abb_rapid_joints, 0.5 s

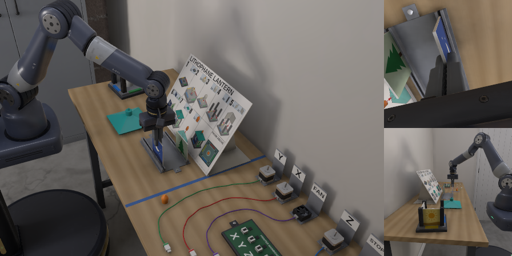R joints 43 44 70 0 66 48, 443 -361 103, 0 -1 -100, -100 1 0, 2. Torso joints 474. Base. Camera 71 -1211 850, 41 69 -59, 88 -48 5
MoveAbsJ [43.1,43.8,70.4,-0.4,65.6,47.5], vmax, fine, tool0;
g_MoveTo 2.4;
Set_torso [473.6];
Set_base [0.0,0.0,0.0];

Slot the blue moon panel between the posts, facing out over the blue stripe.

MoveAbsJ [35.3,34.6,75.1,0.9,71.8,54.0], vmax, fine, tool0;
g_MoveTo 0.4;
Set_base [-0.1,0.1,0.0];
